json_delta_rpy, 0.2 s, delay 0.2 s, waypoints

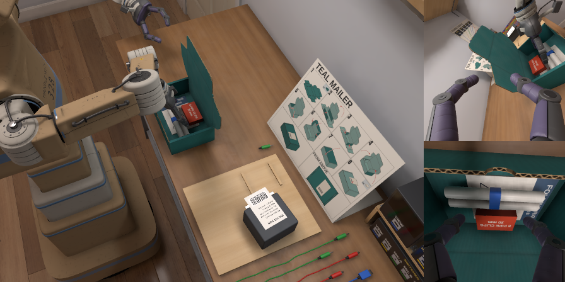R 456 -68 798, 37 0 -93, 1 100 0, 93, tips 0 -55 146, 0 55 146. L 491 150 975, 31 -94 -13, -59 -9 -80, 51, tips 0 34 146, 0 -33 147. Base. Camera 224 -897 1910, 21 50 -84, 91 -40 -1

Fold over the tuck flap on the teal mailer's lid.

{"right": {"position": {"x": -11.2, "y": -1.1, "z": 1.2}, "rotation": {"roll": -0.2, "pitch": -0.1, "yaw": 0.0}, "grip": 0.75, "thumb": {"thumb_x": 0.0, "thumb_y": -0.2, "thumb_z": 0.0}, "index": {"index_x": 0.0, "index_y": 0.1, "index_z": -0.1}}, "left": {"position": {"x": 48.9, "y": -65.1, "z": 20.2}, "rotation": {"roll": 0.5, "pitch": -0.2, "yaw": -5.1}, "index": {"index_x": 0.0, "index_y": 0.2, "index_z": 0.1}}, "base": {"forward": 0.3, "left": -0.2, "turn_left": 0.0}}
